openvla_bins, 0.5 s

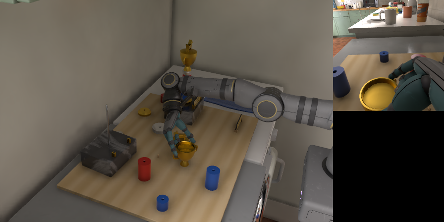R 52 106 1041, 52 85 -6, -67 36 -65, 49, tips 13 -3 105, 12 82 105, 5 37 62. Base. Camera 702, 4 -86 -52

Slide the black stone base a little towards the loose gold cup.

114 107 121 137 156 154 157 128 128 128 128 128 128 128 128 128 128 128 128
